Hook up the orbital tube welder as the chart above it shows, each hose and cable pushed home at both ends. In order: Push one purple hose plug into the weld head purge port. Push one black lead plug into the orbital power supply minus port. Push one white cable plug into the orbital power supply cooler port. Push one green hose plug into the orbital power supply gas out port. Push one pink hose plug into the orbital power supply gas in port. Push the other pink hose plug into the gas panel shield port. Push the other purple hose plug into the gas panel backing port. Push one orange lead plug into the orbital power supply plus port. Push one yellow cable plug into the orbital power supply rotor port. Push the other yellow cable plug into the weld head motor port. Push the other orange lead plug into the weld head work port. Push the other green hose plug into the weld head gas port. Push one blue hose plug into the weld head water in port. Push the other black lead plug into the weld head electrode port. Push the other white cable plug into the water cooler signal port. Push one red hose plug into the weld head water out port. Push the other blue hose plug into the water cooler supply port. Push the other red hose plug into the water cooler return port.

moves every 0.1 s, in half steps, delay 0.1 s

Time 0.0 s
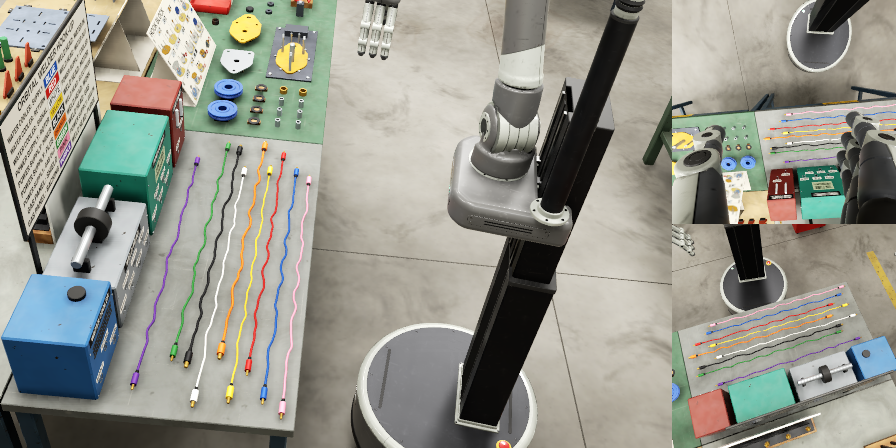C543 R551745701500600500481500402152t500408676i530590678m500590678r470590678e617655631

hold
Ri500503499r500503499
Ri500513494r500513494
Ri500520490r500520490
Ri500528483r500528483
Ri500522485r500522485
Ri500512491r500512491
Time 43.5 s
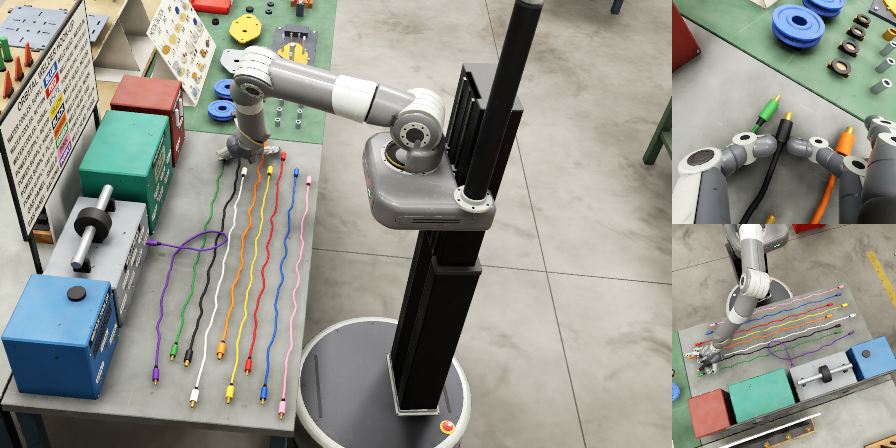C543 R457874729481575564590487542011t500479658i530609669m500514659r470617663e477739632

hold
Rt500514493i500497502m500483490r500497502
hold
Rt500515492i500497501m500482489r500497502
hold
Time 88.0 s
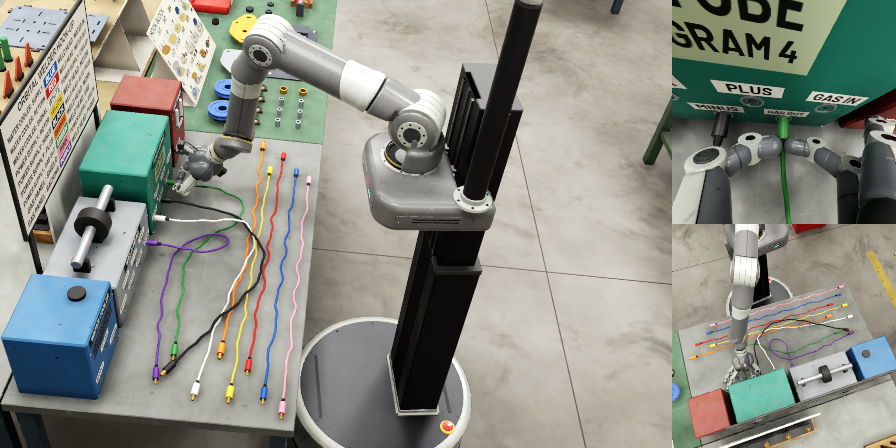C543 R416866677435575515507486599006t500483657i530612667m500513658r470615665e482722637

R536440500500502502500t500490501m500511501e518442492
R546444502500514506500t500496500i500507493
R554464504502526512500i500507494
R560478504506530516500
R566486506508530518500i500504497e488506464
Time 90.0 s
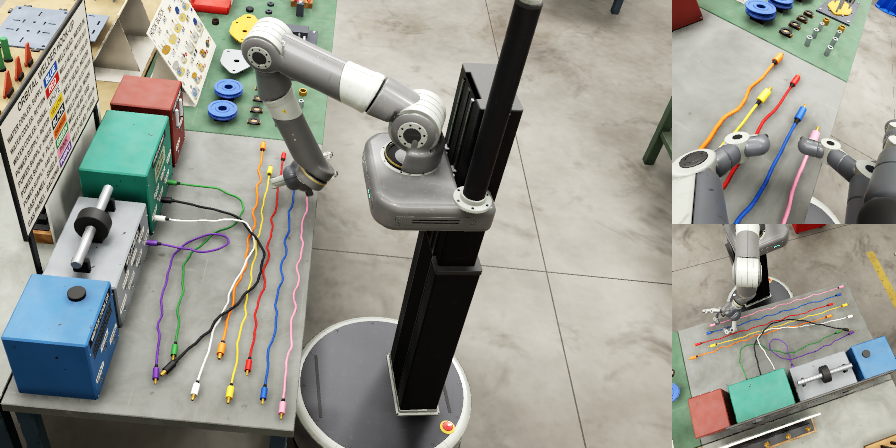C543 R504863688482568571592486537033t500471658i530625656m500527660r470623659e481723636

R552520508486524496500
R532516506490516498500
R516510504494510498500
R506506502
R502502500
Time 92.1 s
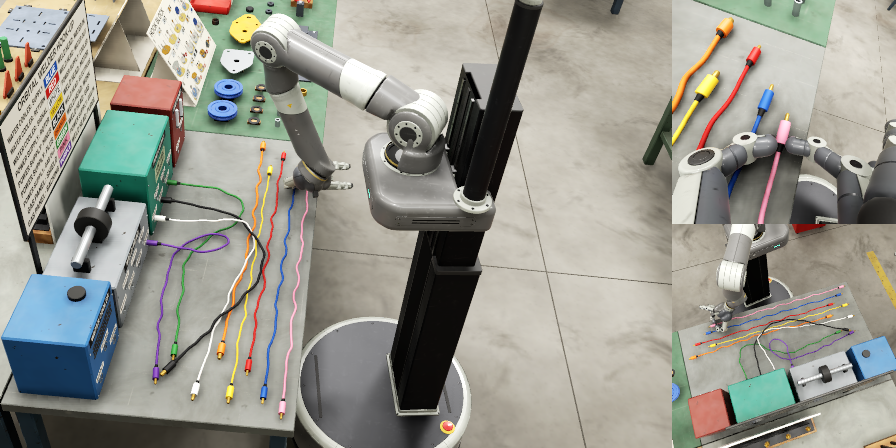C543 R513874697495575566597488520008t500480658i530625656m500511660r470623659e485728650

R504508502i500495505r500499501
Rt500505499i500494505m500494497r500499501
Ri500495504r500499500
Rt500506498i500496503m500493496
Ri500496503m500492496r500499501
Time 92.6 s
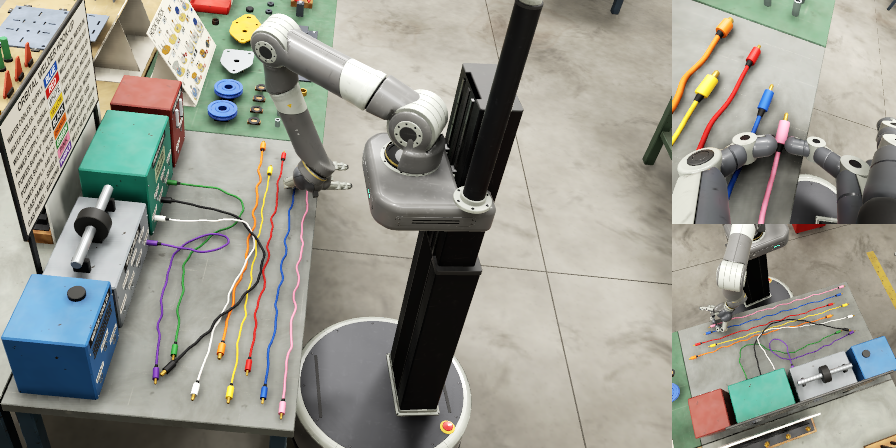C543 R513874697496575566597488520008t500480658i530618662m500511660r470620661e485728650

Rt500507497i500496503m500491495r500495504
hold
Rt500508497i500497502m500490494r500497502
Ri500497502m500489494r500497502
Rt500509497m500488494r500497502
Rt500509496i500498502m500487493r500496503
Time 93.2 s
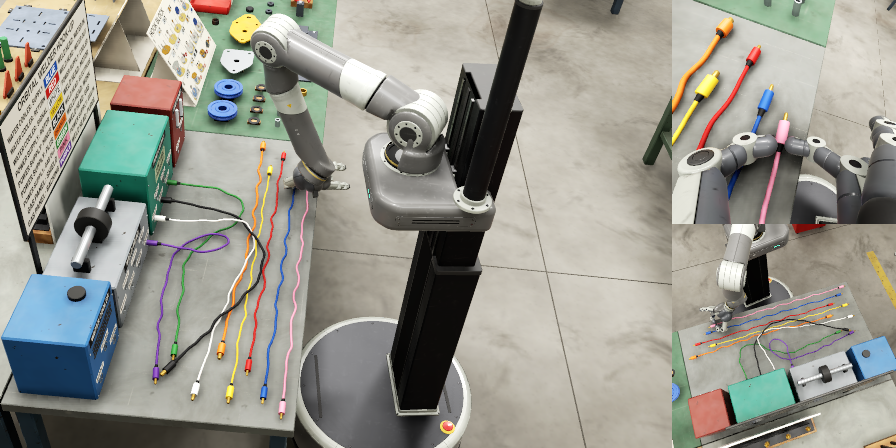C543 R513874697496575566597488520008t500480657i530613666m500511660r470614665e485728650

R506506502
R506504502t500510496i500497502m500486492r500497502
R506502502t500511495i500499500m500485491
R506500502
R504500502t500512494i500498501m500484490r500498501
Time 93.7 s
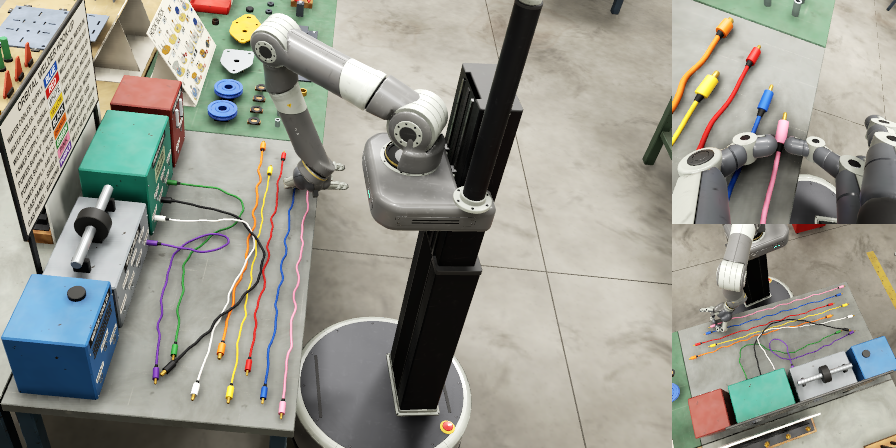C543 R513874697496575566597488520007t500480658i530609669m500510660r470610669e485728650

R504498502t500513494i500497502m500483489r500497501
hold
Rt500514493i500497502m500481488r500497501
hold
Rt500515492i500497502m500479486r500498502
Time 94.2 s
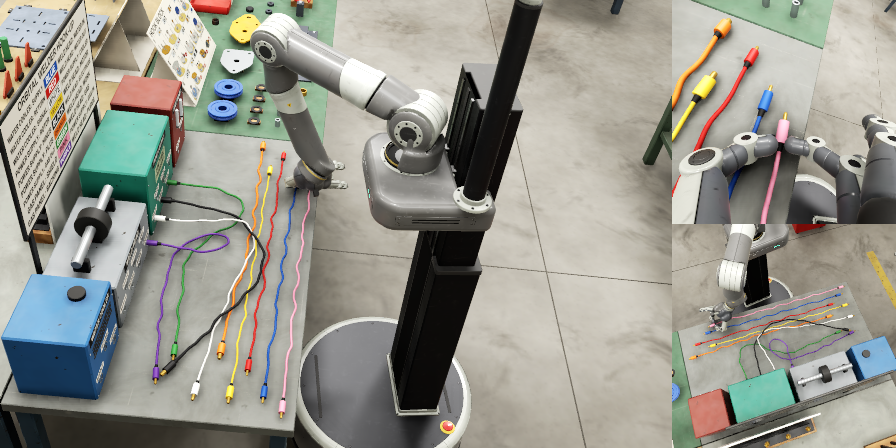C543 R514873697497575566597487520007t500481658i530607670m500511661r470606670e485727650

R500502500
Rt500515491i500497501m500477485r500498502
hold
Rt500516491i500497501m500476484r500497501
Ri500498501m500475483
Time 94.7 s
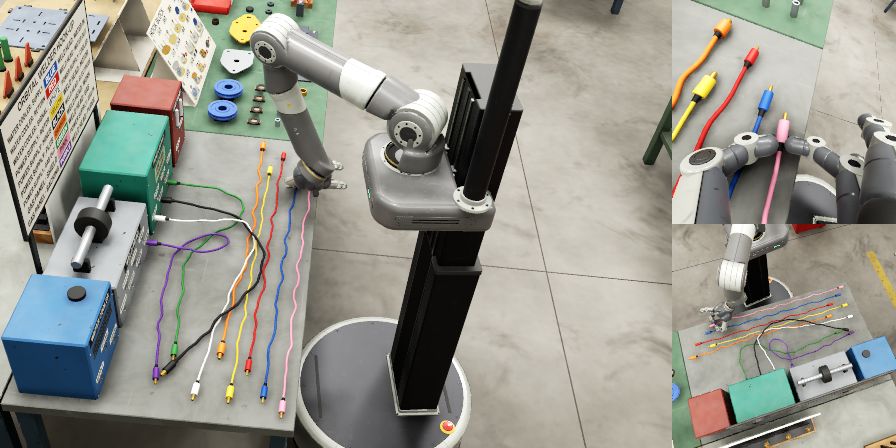C543 R514873697497575566597486520007t500481659i530602672m500511661r470603672e485728650

Rt500517490i500498501m500474482r500497501
hold
Rt500518489i500497501m500473481r500498501
Ri500512493r500512493
Ri500516490r500516490
Ri500516490r500516490
Ri500514490m500473480r500514490
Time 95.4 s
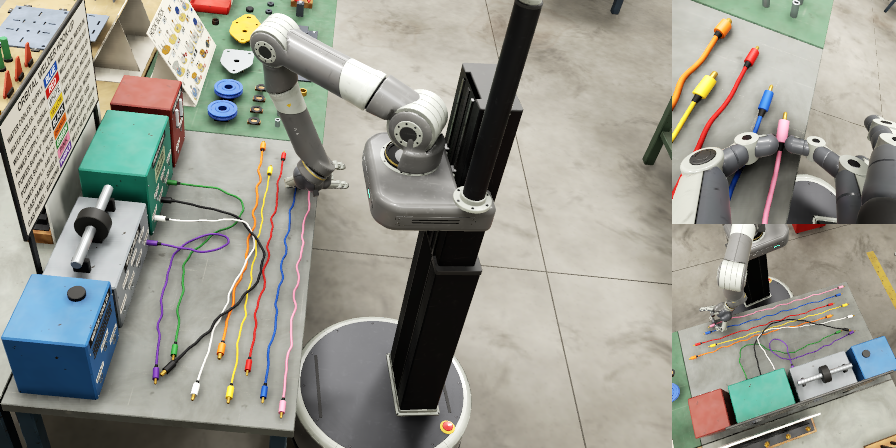C543 R514873697497575566597486520006t500481659i530611667m500511662r470611667e485728650

Rr500511492
Ri500508493r500509493
Ri500505495
hold
hold
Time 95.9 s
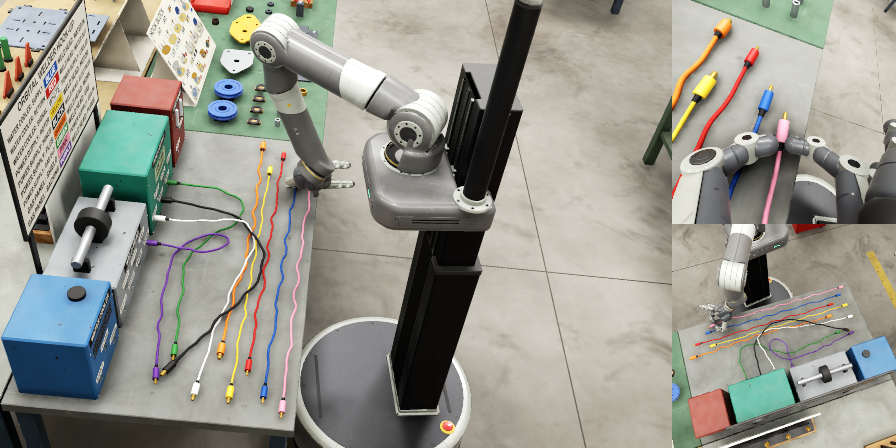C543 R514873697497575566597486520006t500481659i530625656m500511662r470625657e485728650

hold
R500486500
R494468500
R476448498504494500500
R460434494506486500500
R446442492512476502500
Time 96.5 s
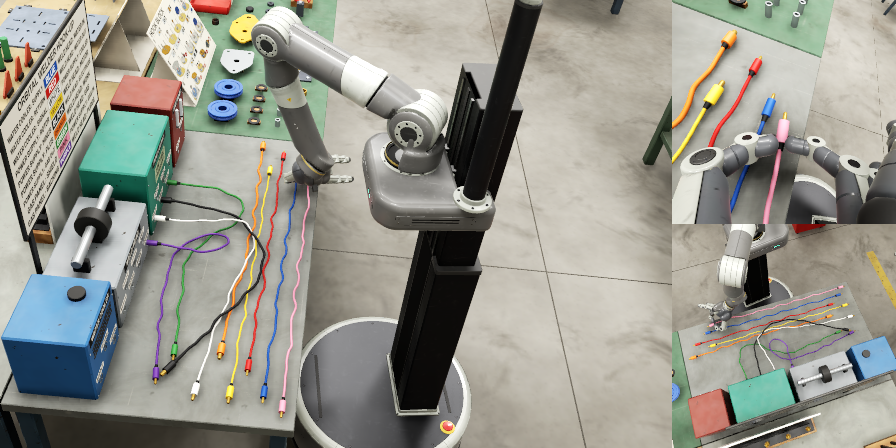C543 R512867697496574567597486522006t500481659i530626655m500511662r470625657e486721647

R440456494516470502500
R436468492518468504500
R430474492518468506500
R426478490516468506500
R420480490514466506500
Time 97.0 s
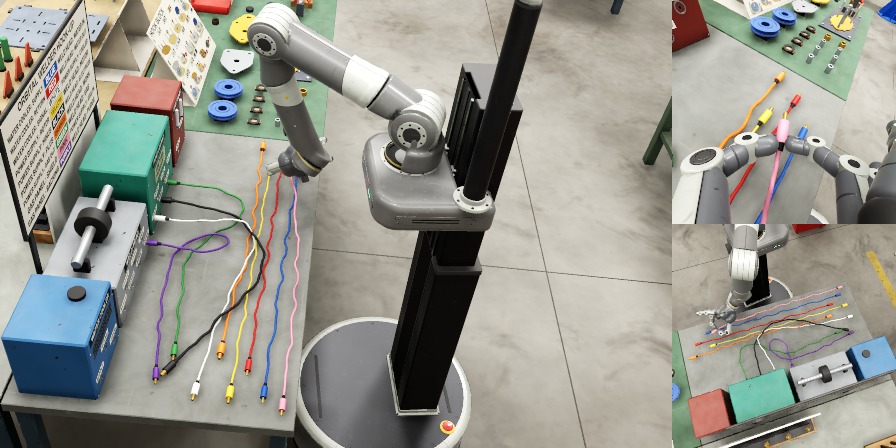C543 R494854695475564572588484545006t500481659i530626655m500511662r470625657e484715636

R418484490512464506500
R418486490508464504500
R414490490504462502500
R412492490500462502500
R414494492496464498500
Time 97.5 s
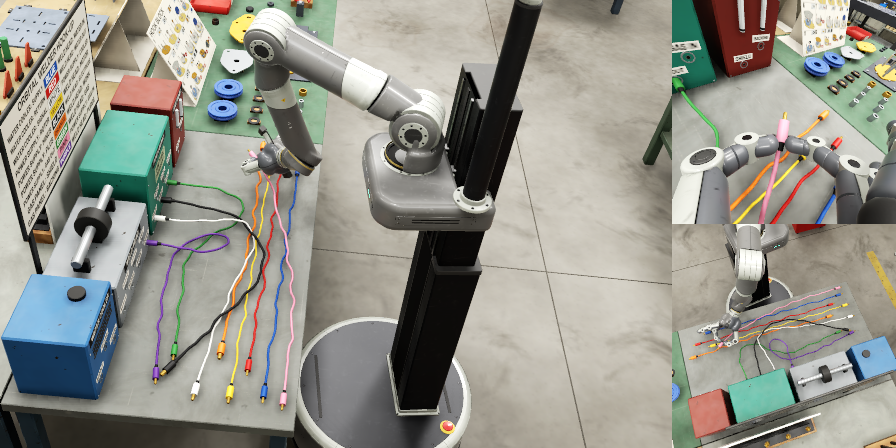C543 R470850691449557565569482570006t500481659i530626655m500511662r470624657e483715632

R418496492494464494500
R422500492492464492500
R424502494490464488500
R428504496490466484500
R432506496490468482500e510486512
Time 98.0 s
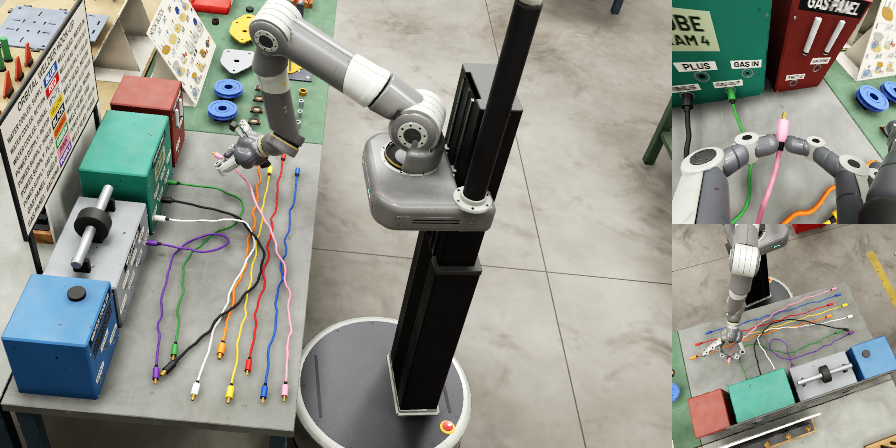C543 R447850688434563541540483590006t500481659i530626655m500511661r470624657e486710636

R436510496492468482500e508494516
R438512498492468482500e508500522
R440516500494474484500e506508526
R444518502498482490500e502516524
R456514500498490496500e498518514
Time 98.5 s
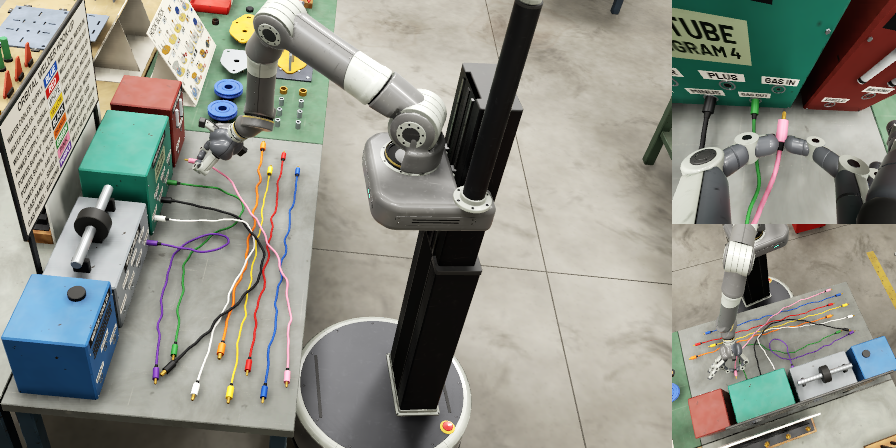C543 R429853687437576517510486598006t500481659i530626655m500511661r470624657e488710640

R472508500
R488504498
R496502498
hold
hold
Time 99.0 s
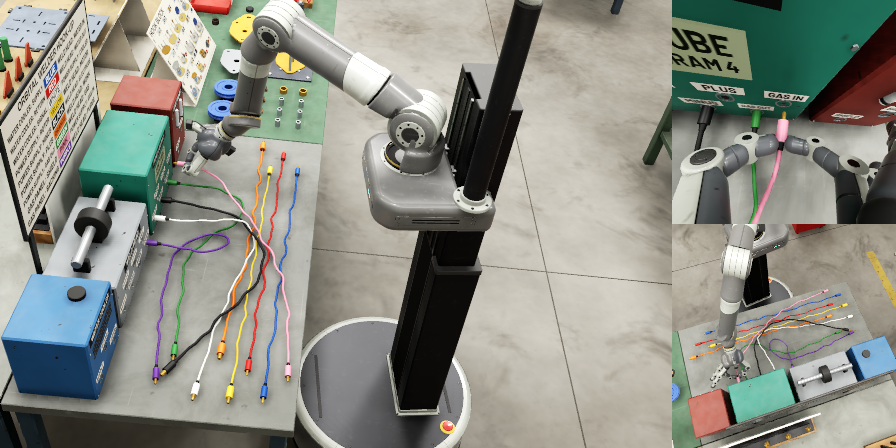C543 R422856687437577514505486599006t500481659i530626655m500511661r470624657e487713642

R494498500502496502500
R490498500502492506500
R488498502500492506500
R488498502
R490498500500498502500
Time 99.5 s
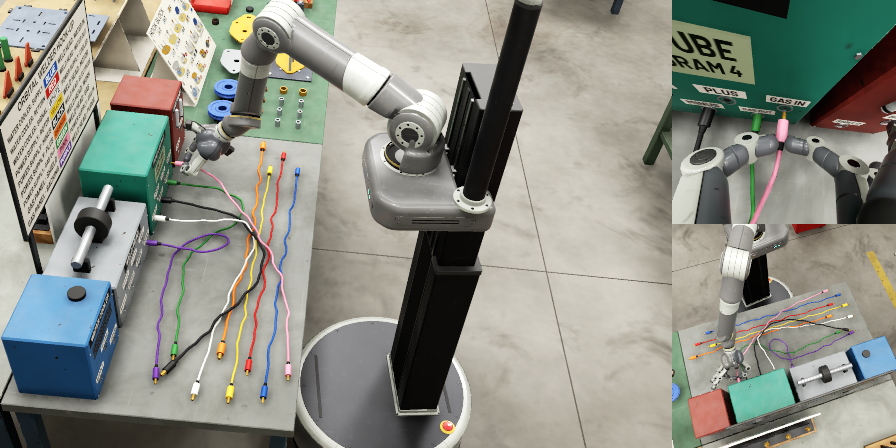C543 R420856687435575512501486599006t500481659i530626655m500511661r470624657e487714644

R490500500500498500500
R490500502
R488498500
R486498500
R484498500
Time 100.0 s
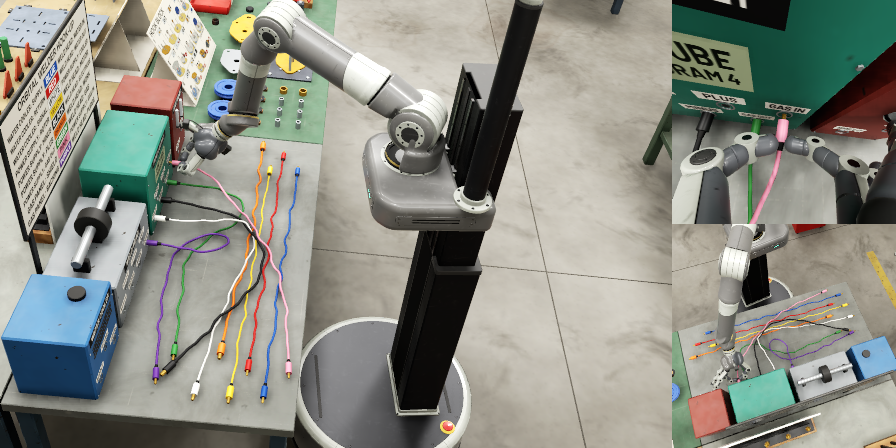C543 R418856687435575511500486599006t500481659i530626655m500510661r470624657e487715644

hold
hold
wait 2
R492500500t500510495m500485492
R494500500t500499500m500499500r500501500
R498500500500502500500t500498500m500501500
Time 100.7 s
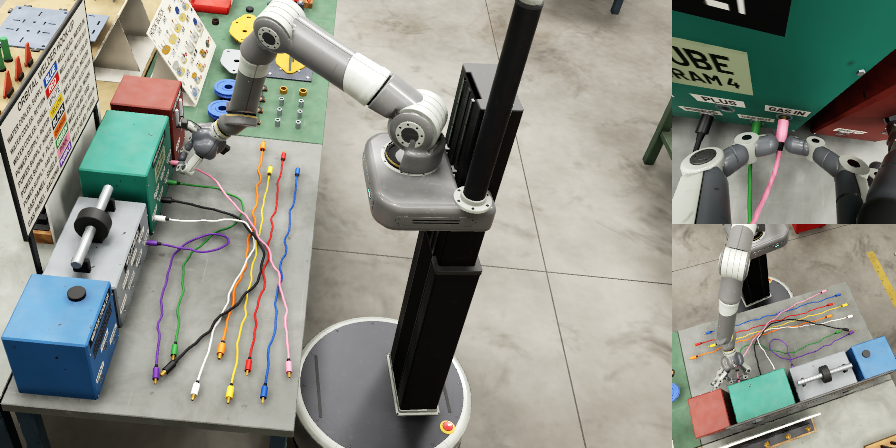C543 R417856687434575511500486599006t500481659i530626655m500510661r470624657e487715644

R502502498500504500500t500497500m500503500
R508504498500506500500t500496500m500505500r500499501
R514506498500508500500m500508500
R514504498500508500500t500501499i500499501m500505499r500501500
R512504498500506500500
